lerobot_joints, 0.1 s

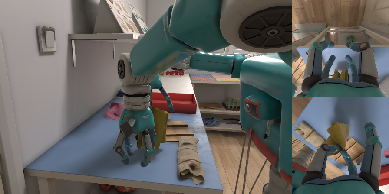R joints 98 26 -62 80 92 -102 160, 477 -14 162, 1 1 -100, 9 -100 -1, 0, tips 0 -6 120, 76 0 122, 0 8 121, -75 0 122. L joints 117 58 -110 101 -65 67 98, 483 208 110, 0 0 -100, 74 67 0, 44, tips 0 29 123, 29 0 123, 0 -29 123, -28 0 123. Torso joints 298. Base. Camera 405 646 371, 12 -96 -24, -99 -13 0
{"right_j1.pos": 98.2, "right_j2.pos": 25.9, "right_j3.pos": -61.8, "right_j4.pos": 80.4, "right_j5.pos": 92.3, "right_j6.pos": -101.6, "right_j7.pos": 160.0, "right_grip.pos": 0, "right_thumb_x.pos": 0.0, "right_thumb_y.pos": -6.2, "right_thumb_z.pos": 120.4, "right_index_x.pos": 75.8, "right_index_y.pos": 0.0, "right_index_z.pos": 121.7, "right_middle_x.pos": 0.0, "right_middle_y.pos": 7.7, "right_middle_z.pos": 120.5, "right_ring_x.pos": -75.4, "right_ring_y.pos": 0.0, "right_ring_z.pos": 122.0, "left_j1.pos": 117.4, "left_j2.pos": 57.6, "left_j3.pos": -110.1, "left_j4.pos": 101.1, "left_j5.pos": -65.3, "left_j6.pos": 67.4, "left_j7.pos": 98.0, "left_grip.pos": 35, "left_thumb_x.pos": 0.0, "left_thumb_y.pos": 28.5, "left_thumb_z.pos": 123.2, "left_index_x.pos": 28.6, "left_index_y.pos": 0.0, "left_index_z.pos": 123.3, "left_middle_x.pos": 0.0, "left_middle_y.pos": -28.5, "left_middle_z.pos": 123.2, "left_ring_x.pos": -28.5, "left_ring_y.pos": 0.0, "left_ring_z.pos": 123.2, "t1.pos": 297.9, "forward.pos": 0.0, "left.pos": 0.0, "turn_left.pos": 0.0}

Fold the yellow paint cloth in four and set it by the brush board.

{"right_j1.pos": 99.0, "right_j2.pos": 28.5, "right_j3.pos": -63.6, "right_j4.pos": 82.7, "right_j5.pos": 95.0, "right_j6.pos": -100.3, "right_j7.pos": 156.6, "right_grip.pos": 0, "right_thumb_x.pos": 0.0, "right_thumb_y.pos": 9.4, "right_thumb_z.pos": 109.4, "right_index_x.pos": 75.4, "right_index_y.pos": 0.0, "right_index_z.pos": 121.9, "right_middle_x.pos": 0.0, "right_middle_y.pos": -16.3, "right_middle_z.pos": 101.5, "right_ring_x.pos": -75.3, "right_ring_y.pos": 0.0, "right_ring_z.pos": 122.1, "left_j1.pos": 117.3, "left_j2.pos": 57.5, "left_j3.pos": -110.2, "left_j4.pos": 101.1, "left_j5.pos": -65.5, "left_j6.pos": 67.2, "left_j7.pos": 98.1, "left_grip.pos": 35, "left_thumb_x.pos": 0.0, "left_thumb_y.pos": 28.5, "left_thumb_z.pos": 123.3, "left_index_x.pos": 28.9, "left_index_y.pos": 0.0, "left_index_z.pos": 123.6, "left_middle_x.pos": 0.0, "left_middle_y.pos": -28.9, "left_middle_z.pos": 123.3, "left_ring_x.pos": -28.8, "left_ring_y.pos": 0.0, "left_ring_z.pos": 123.3, "t1.pos": 299.7, "forward.pos": 0.1, "left.pos": 0.0, "turn_left.pos": 0.0}
